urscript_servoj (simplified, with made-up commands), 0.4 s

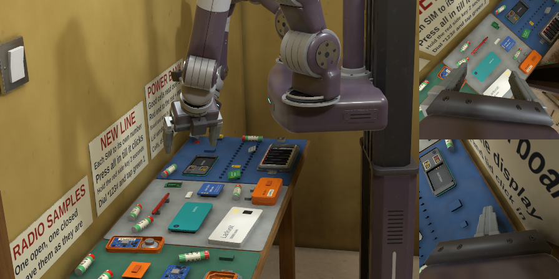R joints 49 57 27 87 63 41 15, 379 -354 27, 32 52 -79, 84 -55 -1, 0. L joints 35 16 24 123 55 40 25, 335 238 211, 19 -50 -84, -94 -34 -1, 94. Torso joints 797. Base. Camera 186 1709 729, 7 -94 -33, -100 -5 -6
right: servoj([0.8497, 0.9901, 0.4718, 1.5168, 1.0968, 0.7149, 0.2585])
right: rq_move(255)
left: servoj([0.6094, 0.2740, 0.4271, 2.1491, 0.9541, 0.6935, 0.4350])
left: rq_move(0)
set_torso([0.797])
set_base([0.000, 0.000, 0.0000])

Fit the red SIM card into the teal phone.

right: servoj([0.8517, 1.0210, 0.4744, 1.4908, 1.1026, 0.7118, 0.2483])
right: rq_move(254)
